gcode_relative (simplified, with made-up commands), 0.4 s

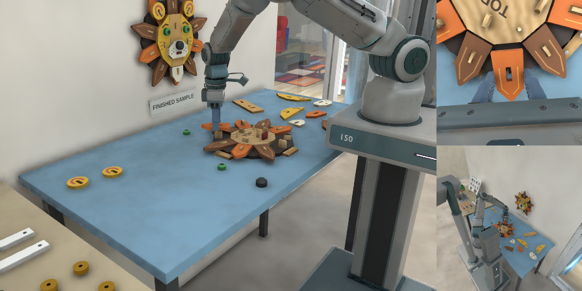R 225 -475 882, 0 0 -100, 82 57 -1, 45. Base. Camera 1118 275 1302, -71 -59 -39, -64 77 -1

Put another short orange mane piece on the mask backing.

G91 G1 X-0.1 Y0.7 Z-10.9 A0.5 B0.1 C0.0 S35.0
